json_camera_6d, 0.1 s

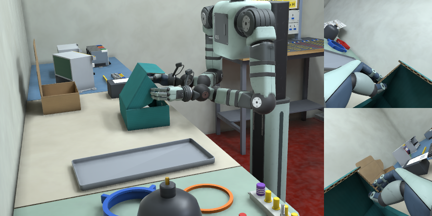R -84 -135 1767, -81 17 -56, -58 -33 75, 5, tips 13 29 104, 19 47 106, 3 46 105, -11 44 103. L -34 -68 1541, -98 -7 20, 21 -18 96, 1, tips 12 -31 104, 17 -44 106, 4 -44 105, -10 -43 102. Base. Camera 537, -5 -95 -29
{"right": {"position": [-0.084, -0.135, 1.767], "rotation": [0.058, -0.930, -0.362, -0.578, -0.327, 0.747], "gripper": 0.005, "thumb": [0.013, 0.029, 0.104], "index": [0.019, 0.047, 0.106], "middle": [0.003, 0.046, 0.105], "ring": [-0.011, 0.044, 0.103]}, "left": {"position": [-0.034, -0.068, 1.541], "rotation": [0.027, -0.982, -0.187, 0.213, -0.177, 0.961], "gripper": 0.001, "thumb": [0.012, -0.031, 0.104], "index": [0.017, -0.044, 0.106], "middle": [0.004, -0.044, 0.105], "ring": [-0.010, -0.043, 0.102]}, "base": [0.000, 0.000, 0.000]}

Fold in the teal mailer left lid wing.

{"right": {"position": [-0.084, -0.134, 1.766], "rotation": [0.060, -0.930, -0.363, -0.581, -0.328, 0.745], "gripper": 0.015, "thumb": [0.013, 0.024, 0.104], "index": [0.019, 0.054, 0.105], "middle": [0.003, 0.054, 0.105], "ring": [-0.011, 0.051, 0.103]}, "left": {"position": [-0.034, -0.065, 1.544], "rotation": [0.018, -0.982, -0.186, 0.225, -0.177, 0.958], "gripper": 0.000, "thumb": [0.012, -0.041, 0.101], "index": [0.016, -0.035, 0.103], "middle": [0.004, -0.039, 0.102], "ring": [-0.010, -0.042, 0.102]}, "base": [0.000, 0.000, 0.000]}
